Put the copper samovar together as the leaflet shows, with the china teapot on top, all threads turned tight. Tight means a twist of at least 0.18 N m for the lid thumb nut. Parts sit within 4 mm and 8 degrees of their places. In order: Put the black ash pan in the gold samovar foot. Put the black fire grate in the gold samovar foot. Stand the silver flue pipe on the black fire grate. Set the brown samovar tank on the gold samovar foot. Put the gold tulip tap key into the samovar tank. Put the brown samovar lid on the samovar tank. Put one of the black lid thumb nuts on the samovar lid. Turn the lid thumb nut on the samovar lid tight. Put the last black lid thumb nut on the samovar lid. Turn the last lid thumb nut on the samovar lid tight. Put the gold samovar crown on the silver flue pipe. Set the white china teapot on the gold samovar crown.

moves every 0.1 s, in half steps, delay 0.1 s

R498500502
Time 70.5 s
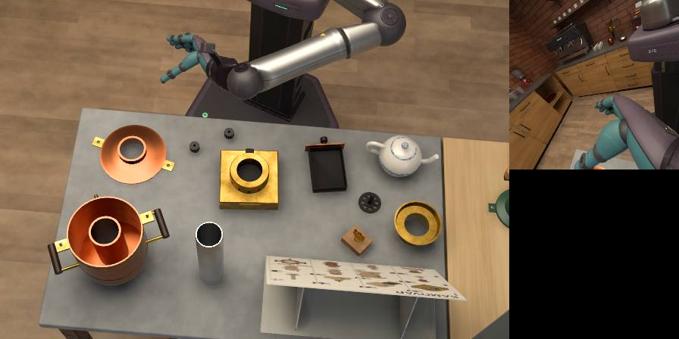C565 R462872498413549503508509599096t515488623i521606624m504606625r487607622l472604602e584846508

B498503500
B493511500
R501498504 B485523500
B478535500
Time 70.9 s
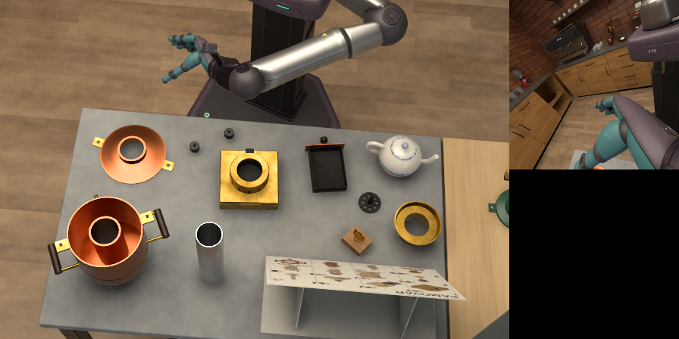C565 R464872498413549503508509599096t515488623i521606624m504606625r487607622l472604602e586846508

B471544500
B467551500
B465555500
B465556500
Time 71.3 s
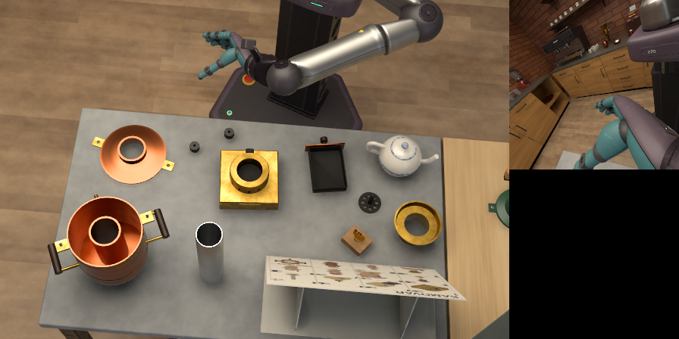C565 R487872501413549503508509599096t515488623i521606624m504606625r487607622l472604602e606846511

B465554500
B468550500
B472543500
B479534501
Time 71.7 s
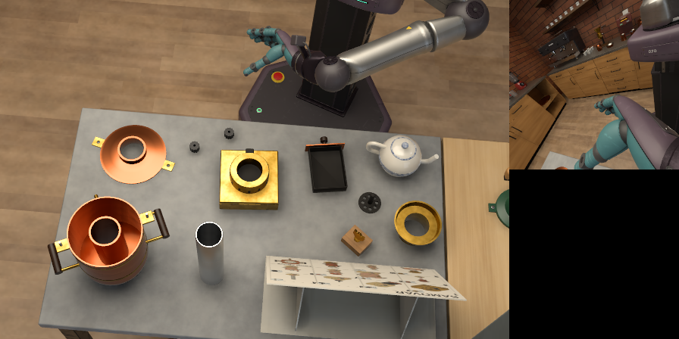C565 R512871504413549503508509599096t515488623i521606624m504606625r487607622l472604602e632846514

B485523500
B493511500
hold
hold
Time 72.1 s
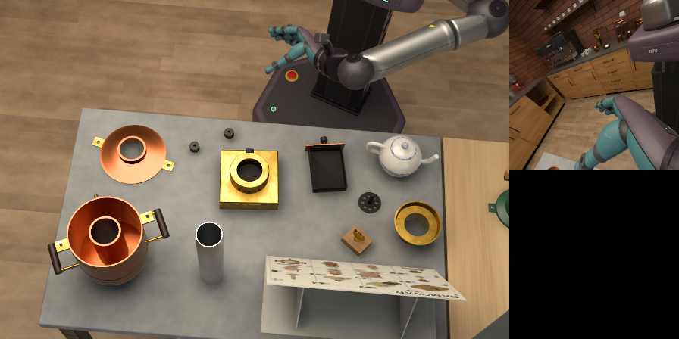C565 R522871506413549503508509599096t515488623i521606624m504606625r487607622l472604602e644846515

hold
hold
hold
hold
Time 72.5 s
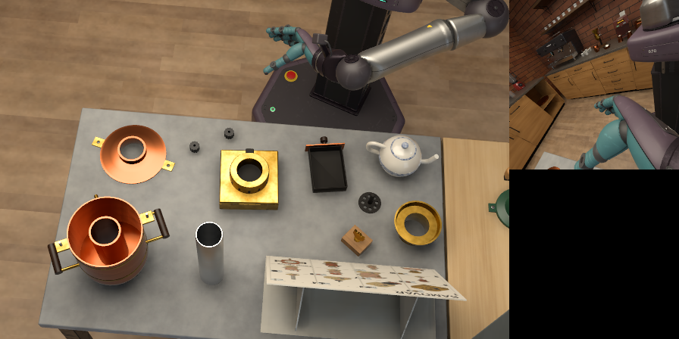C565 R522872505413549503508509599096t515488623i521606624m504606625r487607622l472604602e644846515

hold
hold
Ri499500500m500496500
Ri497500500m500476497r500484501l500495502
Ri496500500m501449480r500456492l502471507
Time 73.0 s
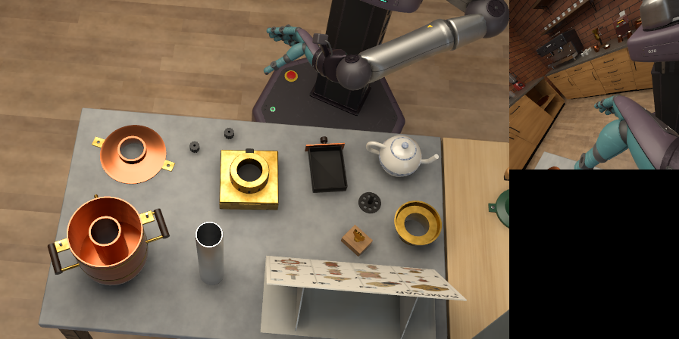C565 R522872505413549503508509599096t515488623i521606624m504604625r487606622l472604602e644846515

Ri495500500m502445456r502438465l506442491
Rm502465456r503452448l507441463
Rm501488473r502478457l505467455
Rm501497492l501493468
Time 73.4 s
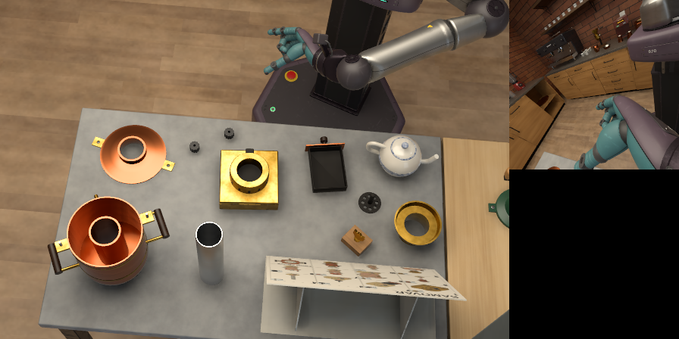C565 R522872505413549503508509599072t515488623i515605624m506545581r490540580l479540583e644846515

Rm500499495r500500495l500501489
Rr500500498
Rr500500498l500500498
Rr500500498l500500498
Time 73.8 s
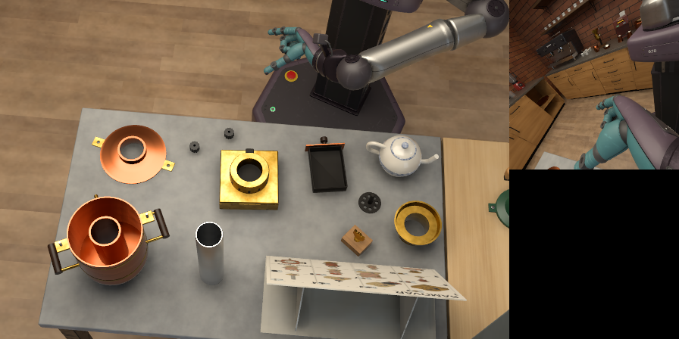C565 R522872505413549503508509599072t515488623i515605624m506544574r490540568l479539562e644846515

R501492504500496498500t500510502i500484502r500501498l500500497
R502478510502488498500t500512502i500483502
R505460515503478493500t500512501i500485501
R508440523505466491500t500510500i500489500
R508424525506458489500t500509500i500489500
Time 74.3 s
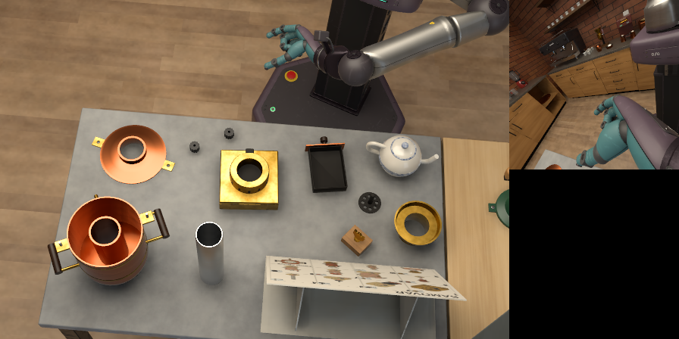C565 R522869506413550499504508600052t515499625i515589626m506544574r490540566l478539560e646844517

R509414529506452487500t500510500i500489500
R509412529508450486500t500510500i500496500
R507412529508450486500t500509500i500496500
R505414528508450488500t500499499i500496499
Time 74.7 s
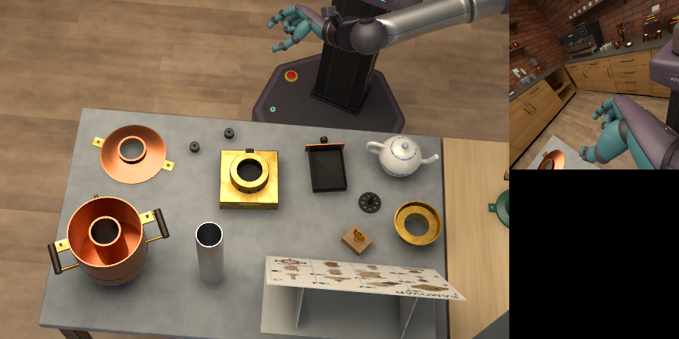C565 R524858509419556481481506598035t515511625i515577626m506544574r490540566l478539560e653833525

R500418524508450488500t501512498i502482496m500500498r500500498l501500499
R496426521508450488500t500503500i500499500m501500500r500500499l501500500
R486438515508452488500t500501500i500503501m500500501
R477454506506456491500t499499501i499509502m500500501r500500501
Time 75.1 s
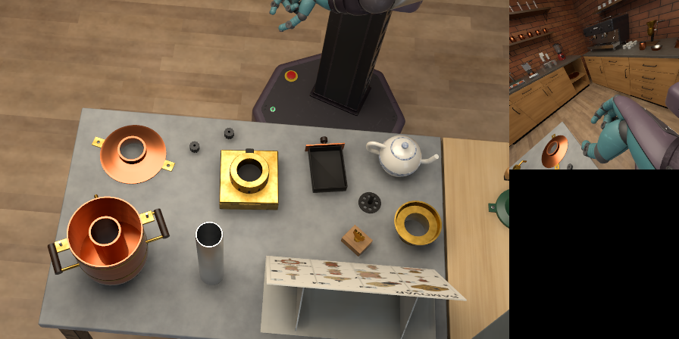C565 R525845511431563464456504590020t516520624i516566624m506544573r490540565l479539559e657815534

R469476497507460493500
R461508489507464495500
R456544483507466495500
R455580477508468497500
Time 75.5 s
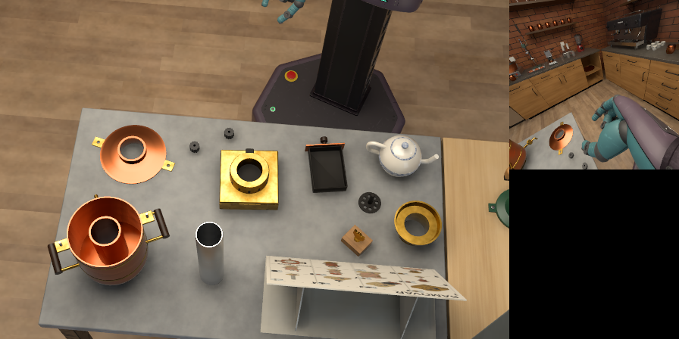C565 R522840511444568452437503578026t515518625i515575626m506544574r490540566l479539559e654796537

R457612477508468497500
R462632478508470497500
R466642478508472497500
R468646477506476497500e310456367
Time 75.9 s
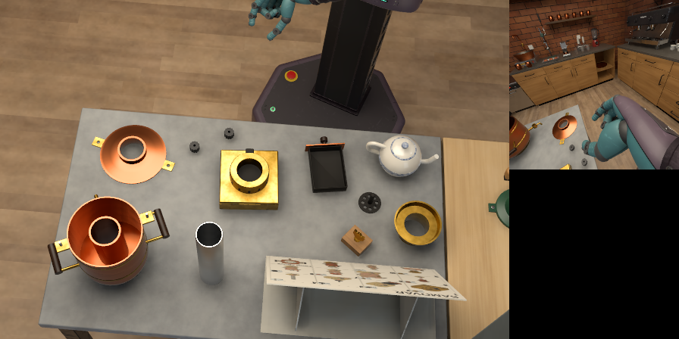C565 R515855507454571447425501566026t515519625i515575626m506544574r490540566l479539559e638778527

R471648475504478497500e321508361
R473650474501482496500e344558363
R473654476501484496500e369598371
R474656478e394626385
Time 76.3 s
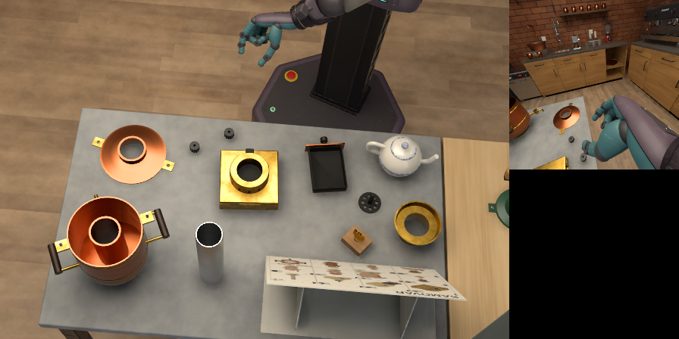C565 R510876503460573444418498557026t515519625i515575626m506544574r490540566l479539559e612776506

R473656483501494496500e418644403
R473656483e439652421
R473654483e451656440
R472650481e461648454
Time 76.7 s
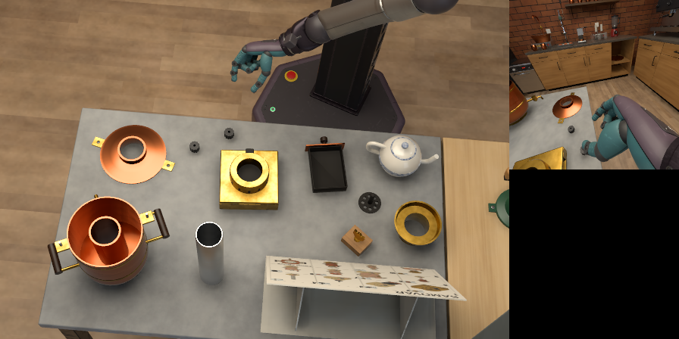C565 R506900499464574443415499553026t515519625i515575626m506544574r490540566l479539559e598796489

R472640481e468640469
R476622482e478622481
R481596483e484596491
R488566488e491564495
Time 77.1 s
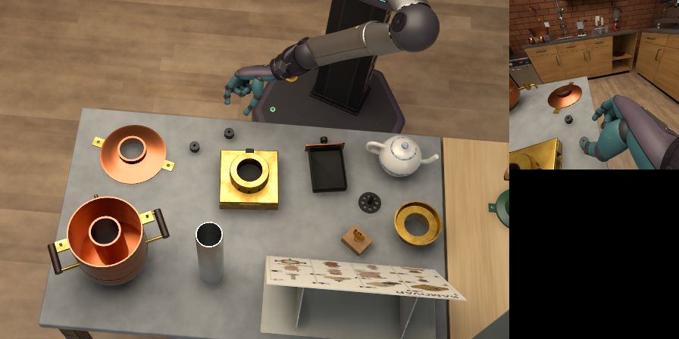C565 R502922495465574443415500552026t515519625i515575626m506544574r490540566l479539559e593818483

R493538493e495534497
Re498518500
hold
hold
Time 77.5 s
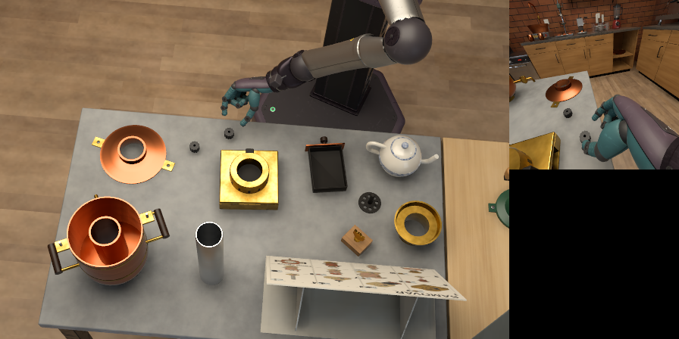C565 R501930493465574443415500552026t515519625i515575626m506544574r490540566l479539559e592826483

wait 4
R499498504
hold
hold
R498498502
hold
hold
R479498494
R456498481
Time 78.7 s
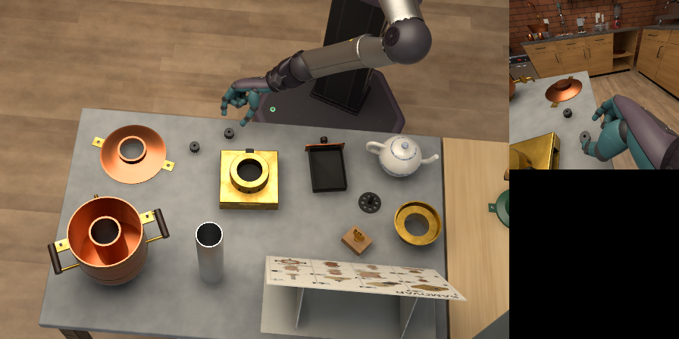C565 R501930493465574443415500553026t515519625i515575626m506544574r490540566l479539559e592826483

R427498466
R407498458e430500494
R401498455e426500495
R405496458e431502498
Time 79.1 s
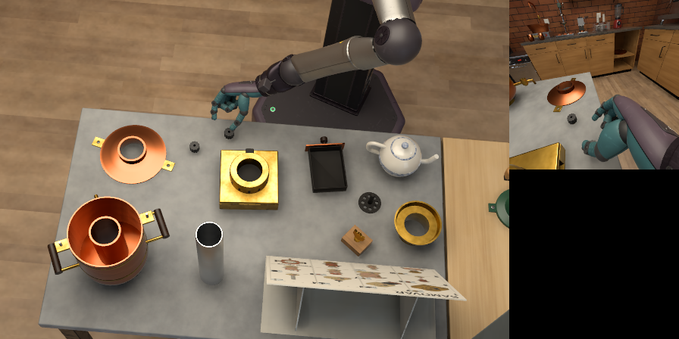C565 R492930489465574443415500553026t515519625i515575626m506544574r490540566l479539559e585826482

R425496467e443502500
R445496477e460504501
R467498488e478502500
R483498495e488502500
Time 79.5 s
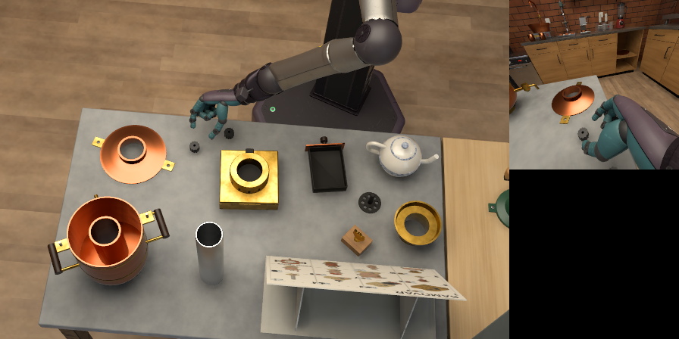C565 R480930483465574443415500552026t515519625i515575626m506544574r490540566l479539559e575826482

Re498504500
hold
hold
hold
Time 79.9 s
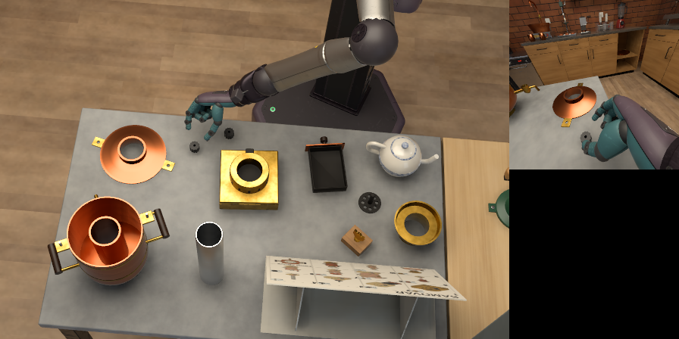C565 R478930482465574443415500553026t515519625i515575626m506544574r490540566l479539559e574826482

R520508509
R539514515
R559522524
R566524527e551524501
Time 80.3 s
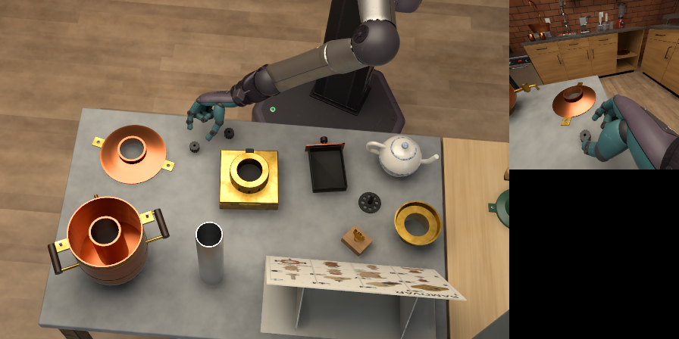C565 R480931483465574443415500552026t515519625i515575626m506544574r490540566l479539559e576827482

R568526529e555526502
R566526527e556528504
R563528525e554532507
R557530522e550532507
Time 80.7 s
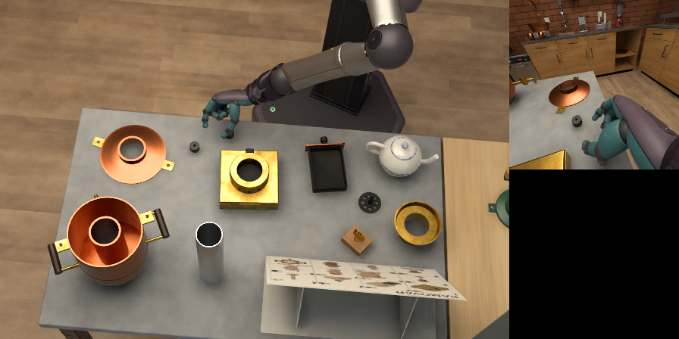C565 R490934486465574443415500553026t515519625i515575626m506544574r490540566l479539559e584830482

R545528514e540528507
R532530511e530530507
R517528503e513528506
R506528497e507528505
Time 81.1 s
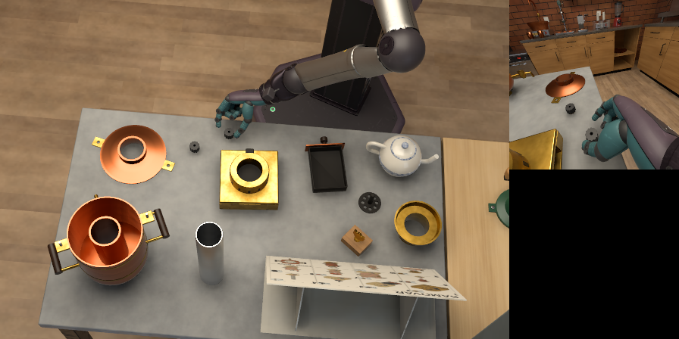C565 R497939489465574443415500553026t515519625i515575626m506544574r490540566l479539559e591835483

R500520498e505520503
Re498514502
hold
hold
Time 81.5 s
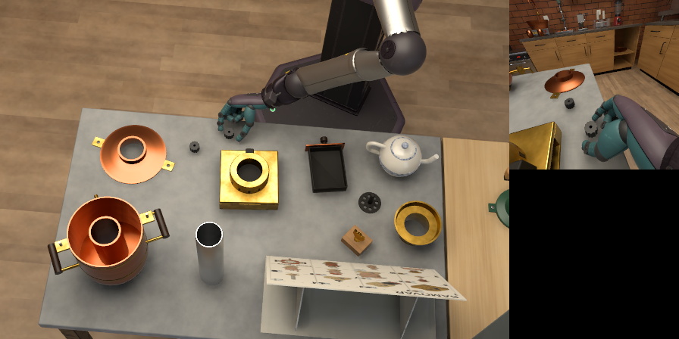C565 R498943488465574443415500553026t515519625i515575626m506544574r490540566l479539559e592838484

hold
Rt500508500i500494500
hold
Rt500507500i500494500
Rt500506500i500494500
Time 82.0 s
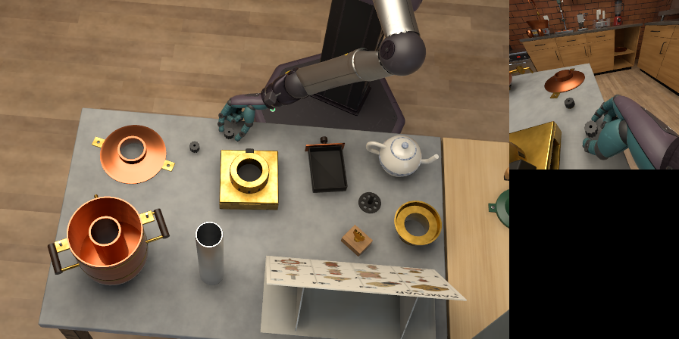C565 R498943488465574443415500552018t515524625i515571626m506544574r490540566l479539559e591838484

Rt500506500i500494500
Ri500494500
Rt500503499i500496499
Rt501509497i501490497m500500498r500500498l500500499
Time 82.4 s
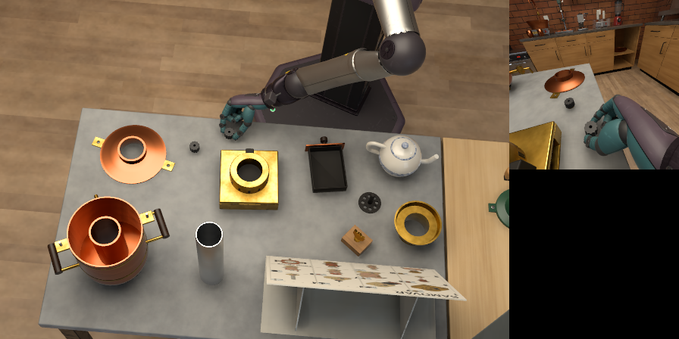C565 R498943488465574443415500552011t515529625i515566626m506543574r490540566l479539559e591838484

Rt501515495i502485495m500500497r500500497l500500497
Rt501517495i502484495m500500497l501500497
Rt501517495i502484495m500500497r500500497
Rm500500497r500500497l501501497
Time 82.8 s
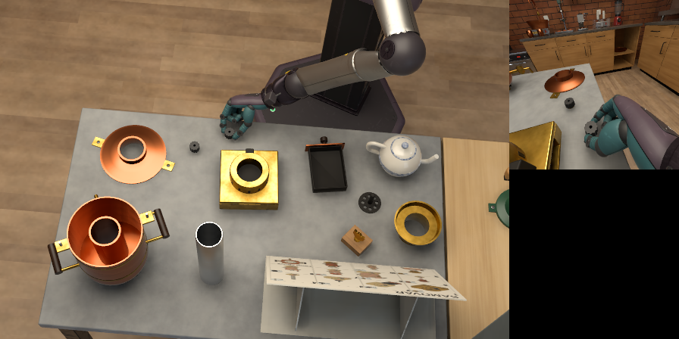C565 R498943488465574443415500552009t515530624i515565625m506544571r490540563l479539557e591838484

Rm500500497
Rm500500497r500500497
Rm500500497r500500497l500500498
hold
Rm500500497r500501497l500500498
hold
R498488502
